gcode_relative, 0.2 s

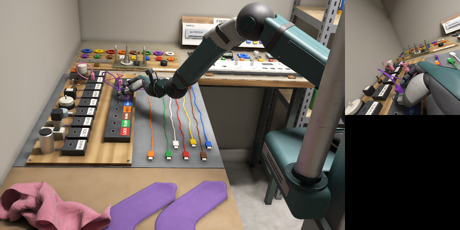R 542 601 62, 3 91 -41, 100 -3 0, 16, tips 16 25 124, 15 68 126, 7 43 66. Base. Camera -599 527 608, 87 -9 -49, -7 -100 6

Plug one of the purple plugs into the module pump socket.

G91 G1 X-0.1 Y1.0 Z8.9 A0.0 B0.0 C0.0 S13.8
M100 (index) 0.2 -1.7 0.2
M100 (middle) -1.0 -1.7 5.3
